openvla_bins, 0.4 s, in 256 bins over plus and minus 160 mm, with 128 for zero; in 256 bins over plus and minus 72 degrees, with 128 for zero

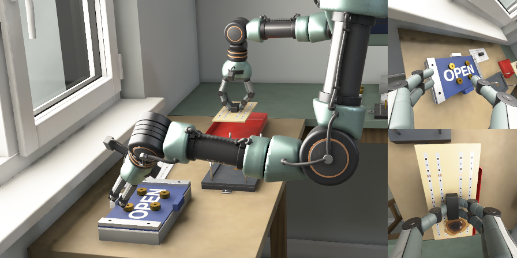R 130 -75 1994, 0 91 41, -96 -11 24, 16, tips 0 -16 145, 12 16 146, -12 16 146. L -132 113 1369, -23 42 88, 51 -71 48, 70, tips 0 44 146, 12 -43 146, -12 -43 147. Base. Camera 664, -5 -95 -31

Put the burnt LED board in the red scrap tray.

132 135 184 128 128 128 2 128 128 128 128 128 128 128 128 128 128 128 128 128 128 128 141 128 128 128 128 128 128 128 128 128 128 128 128
